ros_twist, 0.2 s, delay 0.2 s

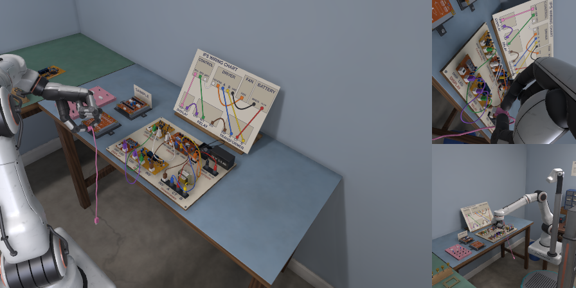R 419 316 1000, -3 -66 -75, 100 -6 1, 0, tips 26 52 154, 27 80 156, 9 64 89, -15 62 80, -31 59 72. Base. Camera 10 -487 1719, 62 42 -66, 63 -77 11

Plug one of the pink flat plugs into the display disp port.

twist: {linear: {x: 0.182, y: 0.002, z: -0.152}, angular: {x: -0.45, y: 0.07, z: 0.01}}
gripper: {position: 0.000}
thumb: {thumb_x: 0.000, thumb_y: 0.000, thumb_z: 0.000}
index: {index_x: 0.000, index_y: 0.000, index_z: 0.000}
middle: {middle_x: 0.000, middle_y: 0.000, middle_z: 0.000}
ring: {ring_x: 0.000, ring_y: 0.000, ring_z: 0.000}
little: {little_x: 0.000, little_y: 0.000, little_z: 0.000}
cmd_vel: {linear: {x: 0.000, y: 0.000}, angular: {z: 0.00}}
